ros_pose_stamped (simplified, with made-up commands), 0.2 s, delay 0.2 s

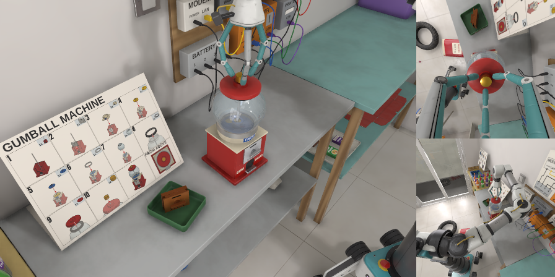R 572 -371 316, 0 0 -100, -29 -96 0, 40, tips 0 -26 199, 23 13 199, -23 13 199. Base. Camera 913 324 802, -25 -69 -68, -94 33 0
pose: {position: {x: 0.5725, y: -0.3711, z: 0.3158}, orientation: {x: 0.989, y: -0.145, z: -0.002, w: 0.002}}
gripper: {position: 0.0397}
thumb: {thumb_x: 0.0000, thumb_y: -0.0263, thumb_z: 0.1990}
index: {index_x: 0.0225, index_y: 0.0133, index_z: 0.1989}
middle: {middle_x: -0.0230, middle_y: 0.0129, middle_z: 0.1992}
base: {forward: 0.0000, left: 0.0000, turn_left: 0.000}

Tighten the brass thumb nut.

pose: {position: {x: 0.5728, y: -0.3718, z: 0.3162}, orientation: {x: 0.944, y: 0.329, z: 0.000, w: -0.002}}
gripper: {position: 0.0400}
thumb: {thumb_x: 0.0000, thumb_y: -0.0265, thumb_z: 0.1990}
index: {index_x: 0.0226, index_y: 0.0133, index_z: 0.1988}
middle: {middle_x: -0.0231, middle_y: 0.0130, middle_z: 0.1992}
base: {forward: 0.0001, left: -0.0001, turn_left: 0.000}
